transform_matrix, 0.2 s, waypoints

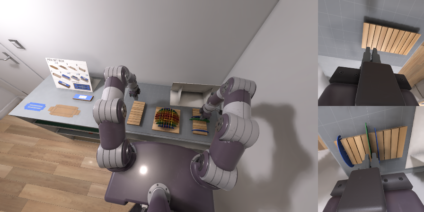R 452 -278 93, 0 -1 -100, 100 -1 0, 9. L 535 286 136, 1 1 -100, -100 1 -1, 8. Base. Camera 13 10 866, 54 8 -84, 15 -99 0
right matrix: 0.005 1.000 -0.003 0.452 1.000 -0.005 -0.005 -0.278 -0.005 -0.003 -1.000 0.093; gripper: 0.009
left matrix: -0.007 -1.000 0.005 0.535 -1.000 0.007 0.011 0.286 -0.011 -0.005 -1.000 0.136; gripper: 0.008
base: 0.000 0.000 0.000

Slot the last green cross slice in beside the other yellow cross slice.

right matrix: 0.002 1.000 -0.003 0.452 1.000 -0.002 -0.005 -0.277 -0.005 -0.003 -1.000 0.084
left matrix: -0.007 -1.000 0.005 0.535 -1.000 0.007 0.011 0.285 -0.011 -0.005 -1.000 0.136; gripper: 0.009
